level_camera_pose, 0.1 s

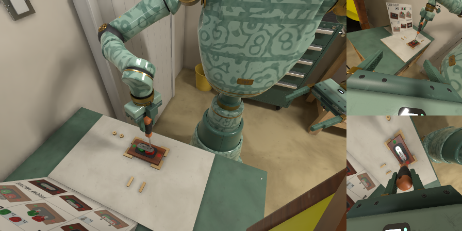R -94 484 386, -2 100 0, 67 1 74, 33. L 388 403 369, -90 39 -20, -24 -5 97, 110. Base. Camera 709, -1 75 66, 100 1 0
R476621346498600500567501574033 L597601342410539480476495597110 B500500500

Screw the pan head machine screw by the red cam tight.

R477622346499600500595500530024
